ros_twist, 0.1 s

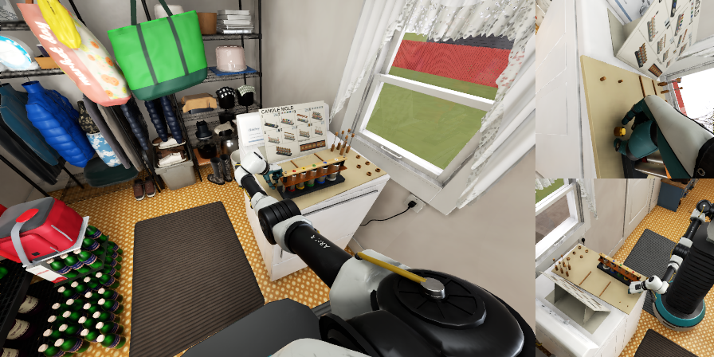R 603 -323 944, -28 -24 -93, 65 -76 0, 17, tips 15 24 125, 15 69 126, 6 43 74, -10 40 66, -22 39 60. Base. Head -26 43. Camera 50 -9 1555, 66 -33 -67, -44 -90 1

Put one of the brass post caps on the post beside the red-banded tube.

twist: {linear: {x: 0.000, y: 0.000, z: 0.000}, angular: {x: 0.00, y: 0.00, z: 0.00}}
gripper: {position: 0.017}
thumb: {thumb_x: 0.000, thumb_y: 0.000, thumb_z: 0.000}
index: {index_x: 0.000, index_y: 0.000, index_z: 0.000}
middle: {middle_x: 0.000, middle_y: 0.000, middle_z: 0.000}
ring: {ring_x: 0.000, ring_y: 0.000, ring_z: 0.000}
little: {little_x: 0.000, little_y: 0.000, little_z: 0.000}
cmd_vel: {linear: {x: 0.000, y: 0.000}, angular: {z: 0.00}}
head: {pan: 0.00, tilt: 0.00}
